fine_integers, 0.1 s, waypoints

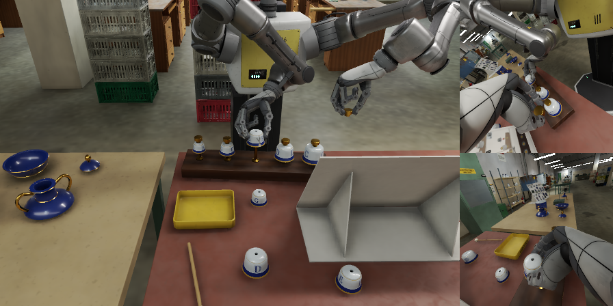R 482 -112 994, 68 -4 -73, -6 -100 0, 38, tips 14 23 134, 25 77 136, 7 78 135, -11 44 65. L 543 139 1091, -1 0 -100, 33 94 0, 17, tips 15 -32 134, 27 -65 136, 6 -65 136, -11 -46 60. Base. Camera 1397 -291 1505, -84 9 -53, 11 99 -1
48208,-11156,99445,29030,-832,11412,3822,1403,2282,13394,2543,7659,13580,709,7791,13532,-1077,4379,6479,54273,13900,109104,-5240,-30912,46,1695,1545,-3163,13401,2656,-6480,13564,641,-6476,13575,-1070,-4622,6009,0,0,0

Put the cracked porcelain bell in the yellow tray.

51114,-13178,101921,29005,-788,11473,2345,1524,3909,12996,2440,6814,13423,688,6936,13298,-1077,4472,6272,54214,13873,109153,-5235,-30885,55,127,1649,-5069,12871,2305,-5172,13062,664,-5823,13237,-1065,-4503,6119,-3,-5,-2
